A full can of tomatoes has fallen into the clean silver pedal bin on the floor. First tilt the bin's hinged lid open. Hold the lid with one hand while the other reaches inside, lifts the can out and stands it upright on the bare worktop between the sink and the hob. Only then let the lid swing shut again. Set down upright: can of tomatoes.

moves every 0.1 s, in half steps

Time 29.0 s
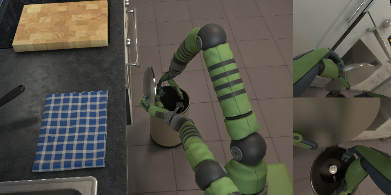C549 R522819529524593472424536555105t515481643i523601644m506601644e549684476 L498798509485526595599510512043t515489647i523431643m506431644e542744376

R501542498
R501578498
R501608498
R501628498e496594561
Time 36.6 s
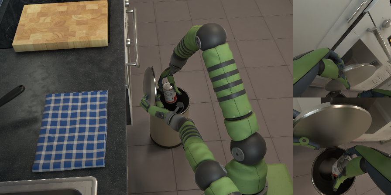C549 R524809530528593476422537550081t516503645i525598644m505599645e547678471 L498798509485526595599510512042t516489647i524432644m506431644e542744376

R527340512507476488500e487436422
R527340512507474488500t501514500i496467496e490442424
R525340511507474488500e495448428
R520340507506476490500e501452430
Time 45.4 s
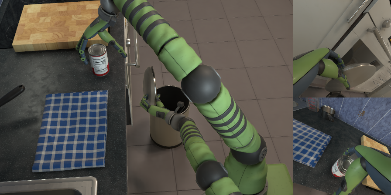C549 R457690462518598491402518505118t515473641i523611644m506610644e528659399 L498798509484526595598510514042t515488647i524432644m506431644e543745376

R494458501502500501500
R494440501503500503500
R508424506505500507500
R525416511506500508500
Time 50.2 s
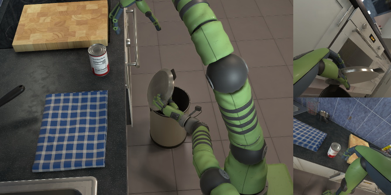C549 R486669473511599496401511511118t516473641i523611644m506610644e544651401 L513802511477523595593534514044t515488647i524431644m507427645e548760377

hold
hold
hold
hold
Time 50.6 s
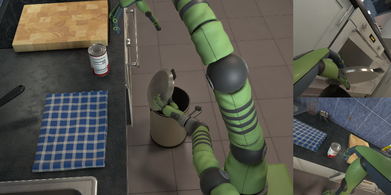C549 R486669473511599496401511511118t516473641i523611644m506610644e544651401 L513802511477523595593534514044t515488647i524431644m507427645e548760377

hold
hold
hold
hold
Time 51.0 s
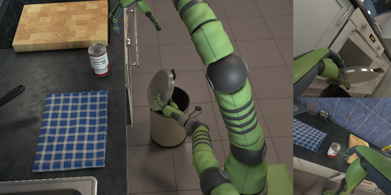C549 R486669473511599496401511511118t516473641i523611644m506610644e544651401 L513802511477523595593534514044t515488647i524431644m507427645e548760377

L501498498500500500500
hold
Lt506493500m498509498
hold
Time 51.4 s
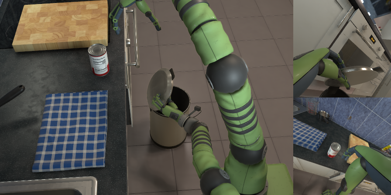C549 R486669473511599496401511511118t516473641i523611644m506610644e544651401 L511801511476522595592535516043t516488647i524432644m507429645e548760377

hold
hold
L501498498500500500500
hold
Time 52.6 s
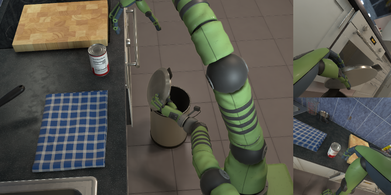C549 R486669473511599496401511511118t516473641i523611644m506610644e544651400 L510801511474521594592536517045t518489647i523430644m506429645e548760377

R503498500 Lt500502500i500498500m500498500
Lt500503500i500497500m500498500
Lt499509498i500489499m500491499
Lt498517496i500486499m500487499
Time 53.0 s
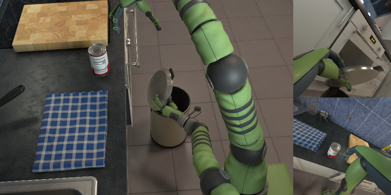C549 R486669473511599496401511511118t516473641i523611644m506610644e544651401 L511801511475522594592535516054t517494647i523426644m506424645e548760377

Lt498521494i500485499m500487499
Lt498517495i500492500
Lt498512496i500496500
hold
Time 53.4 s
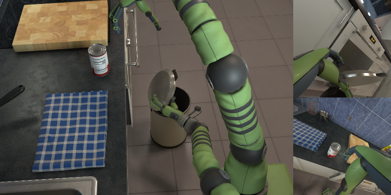C549 R486669473511599496401511511118t516473641i523611644m506610644e544651401 L511801511475522594592535516088t515514641i523412644m506412644e548760377

Lt499503499
Lt500499500
Lt501497500
Lt501496501
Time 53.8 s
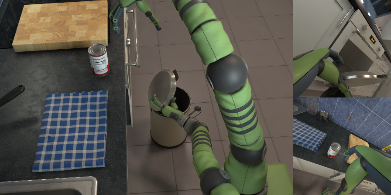C549 R486669473511599496401511511118t516473641i523611644m506610644e544651401 L511801511475522595592535516090t514516641i523411644m506411644e548760377

Lt501496501
Lt501497501
Lt501496501
hold
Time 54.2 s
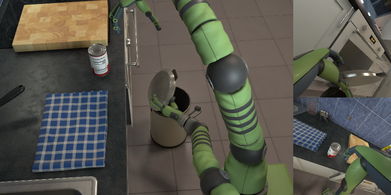C549 R486669473511599496401511511118t516473641i523611644m506610644e544651401 L511801511475522594592535516085t515511642i523411644m506411644e548760377

Lt500497500
Lt500498500
hold
hold
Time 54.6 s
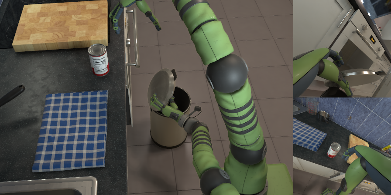C549 R486669473511599496401511511118t516473641i523611644m506610644e544651401 L511801511475522594592535516081t515507643i523411644m506411644e548760377

hold
hold
hold
Lt499502499
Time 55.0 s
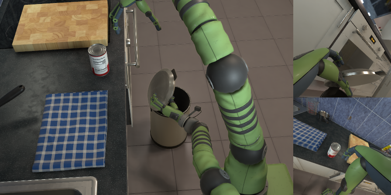C549 R486669473511599496401511511118t516473641i523611644m506610644e544651401 L511801511475522594592535516081t515507643i523411644m506411644e548760377

hold
hold
hold
Lt500502499
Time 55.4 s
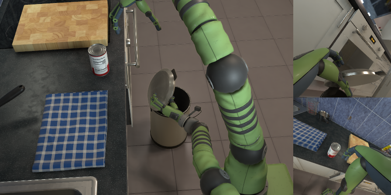C549 R486669473511599496401511511118t516473641i523611644m506610644e544651401 L511801511475522594592535516082t515508643i523411644m506411644e548760377

hold
hold
hold
hold
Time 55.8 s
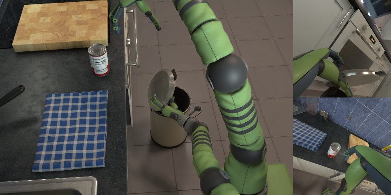C549 R486669473511599496401511511118t516473641i523611644m506610644e544651401 L511801511475522594592535516082t515509643i523411644m506411644e548760377

hold
hold
hold
hold
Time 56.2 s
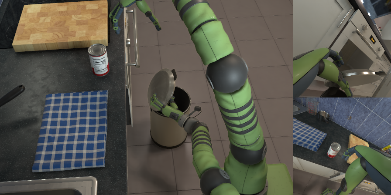C549 R486669473511599496401511511118t516473641i523611644m506610644e544651401 L511801511475522594592535516082t515509643i523411644m506411644e548760377

hold
Lt500502499
hold
hold
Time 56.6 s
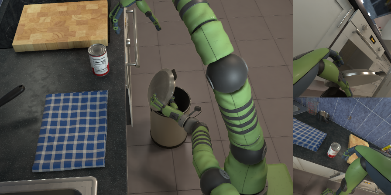C549 R486669473511599496401511511118t516473641i523611644m506610644e544651401 L511801511475522594592535516083t515509643i523411644m506411644e548760377

hold
hold
hold
hold
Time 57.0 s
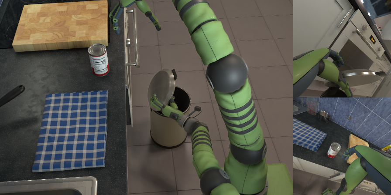C549 R486669473511599496401511511118t516473641i523611644m506610644e544651401 L511801511475522594592535516083t515509643i523411644m506411644e548760377

hold
Lt500501500
hold
hold
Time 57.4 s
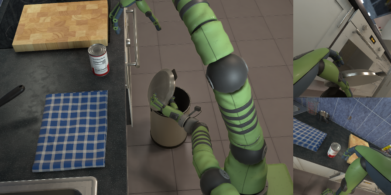C549 R486669473511599496401511511118t516473641i523611644m506610644e544651401 L511801511475522594592535516084t515510643i523411644m506411644e548760377

Lt500499500
hold
hold
hold
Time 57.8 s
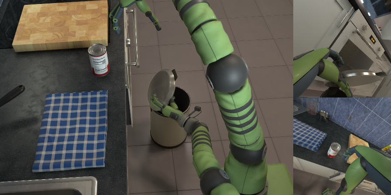C549 R486669473511599496401511511118t516473641i523611644m506610644e544651401 L511801511475522594592535516084t515510643i523411644m506411644e548760377

Lt500499500
Lt500498500
hold
hold
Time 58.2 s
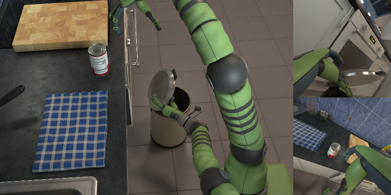C549 R486669473511599496401511511118t516473641i523611644m506610644e544651401 L511801511475522594592535516082t515508643i523411644m506411644e548760377

hold
hold
Lt500501499
Lt500502499
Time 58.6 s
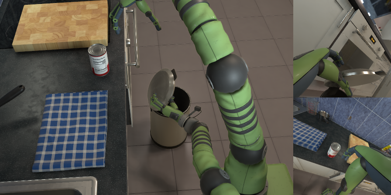C549 R486669473511599496401511511118t516473641i523611644m506610644e544651401 L511801511475522594592535516081t515507643i523411644m506411644e548760377

hold
hold
Lt499502499
hold
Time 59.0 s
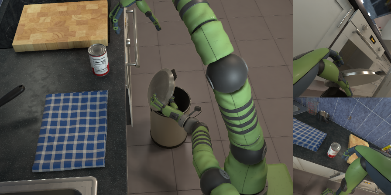C549 R486669473511599496401511511118t516473641i523611644m506610644e544651401 L511801511475522594592535516082t515508643i523411644m506411644e548760377

Lt499502499
Lt500502499
hold
hold
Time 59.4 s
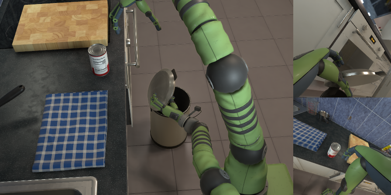C549 R486669473511599496401511511118t516473641i523611644m506610644e544651401 L511801511475522594592535516083t515509643i523411644m506411644e548760377

L508502491499506494500
L515504482499512489500
L514500470499518486500
L511494465498520483500
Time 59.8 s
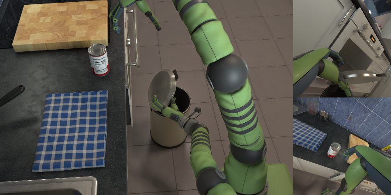C549 R486669473511599496401511511118t516473641i523611644m506610644e544651401 L513802509480523595594531512083t515509643i523411644m506411644e543756375

L505488460498520483500t500501500
L500486456498520480500
L499482445498522480500
L497476432498522480500t500499500
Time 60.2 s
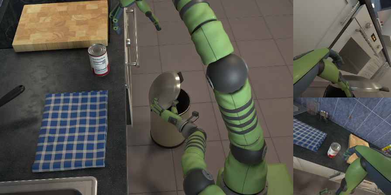C549 R486669473511599496401511511118t516473641i523611644m506610644e544651401 L514801503492525597597522502084t515510643i523411644m506411644e531748369

L492468413497522482500t500498500
L490462400497522482500t500497500
L488464402497518485500
L491468414499516486500
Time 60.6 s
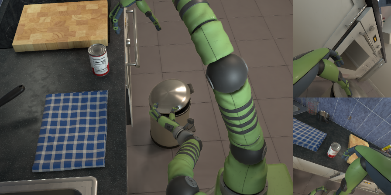C549 R486669473511599496401511511118t516473641i523611644m506610644e544651401 L513796490505526596599513491080t515506644i523411644m506411644e516736357

L495478441t500501500
hold
hold
hold
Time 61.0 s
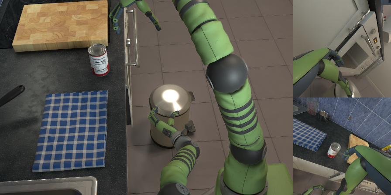C549 R486669473511599496401511511118t516473641i523611644m506610644e544651401 L513794483510526596599509487080t515506644i523411644m506411644e510732351

hold
hold
hold
hold
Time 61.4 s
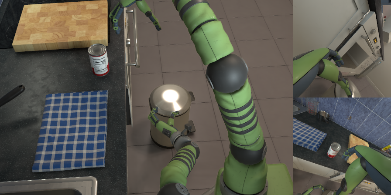C549 R486669473511599496401511511118t516473641i523611644m506610644e544651401 L513793483511526596599509487081t515507644i523411644m506411644e510732350

hold
hold
hold
hold
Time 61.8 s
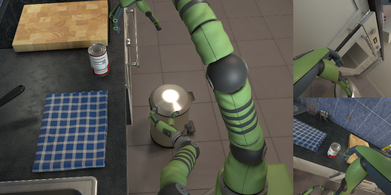C549 R486669473511599496401511511118t516473641i523611644m506610644e544651401 L513793483511526596599509487081t515507644i523411644m506411644e510732350

hold
hold
hold
hold
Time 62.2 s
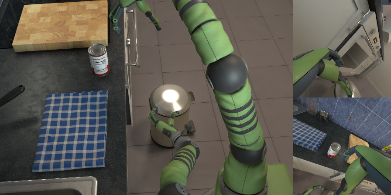C549 R486669473511599496401511511118t516473641i523611644m506610644e544651401 L513793483511526596599509487081t515507644i523411644m506411644e510732350

hold
hold
hold
hold
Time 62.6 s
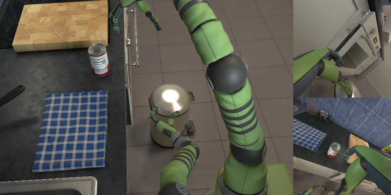C549 R486669473511599496401511511118t516473641i523611644m506610644e544651401 L513793483511526596599509487081t515507644i523411644m506411644e510732350

hold
hold
hold
hold
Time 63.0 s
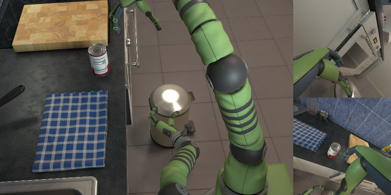C549 R486669473511599496401511511118t516473641i523611644m506610644e544651401 L513793483511526596599509487081t515507644i523411644m506411644e510732350

hold
hold
hold
hold
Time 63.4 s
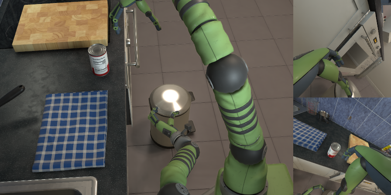C549 R486669473511599496401511511118t516473641i523611644m506610644e544651401 L513793483511526596599509487081t515507644i523411644m506411644e510732350

hold
hold
hold
hold
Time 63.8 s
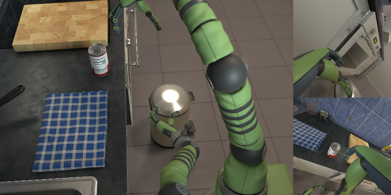C549 R486669473511599496401511511118t516473641i523611644m506610644e544651401 L513793483511526596599509487081t515507644i523411644m506411644e510732350

hold
hold
hold
hold
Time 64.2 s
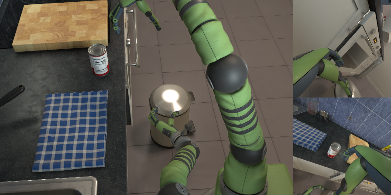C549 R486669473511599496401511511118t516473641i523611644m506610644e544651401 L513793483511526596599509487081t515507644i523411644m506411644e510732350

done
